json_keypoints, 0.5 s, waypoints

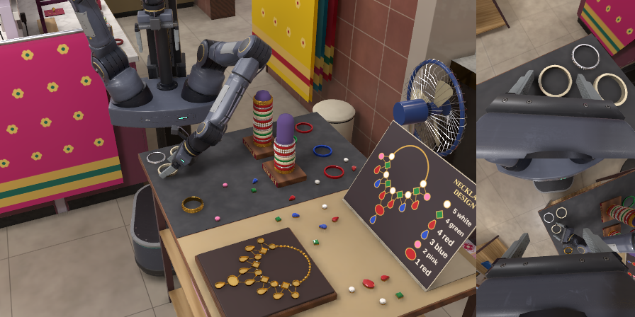R 309 9 402, 0 0 -100, 0 100 0, 110. L 466 1 20, -20 -69 -69, -96 28 0, 87. Base. Camera 1977 130 1093, -82 7 -57, 10 100 -2
{"right": {"points": [309.4, 9.1, 522.4, 309.1, -56.0, 402.4, 309.1, 74.0, 402.4]}, "left": {"points": [490.0, 84.5, 103.2, 414.3, 16.5, 20.0, 517.0, -13.7, 20.1]}, "base": [0.0, 0.0, 0.000]}

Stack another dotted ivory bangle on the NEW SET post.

{"right": {"points": [309.3, 8.9, 522.3, 309.0, -56.1, 402.3, 309.0, 73.9, 402.3]}, "left": {"points": [489.4, 84.6, 101.0, 423.9, 13.7, 17.7, 506.5, -10.5, 17.9]}}
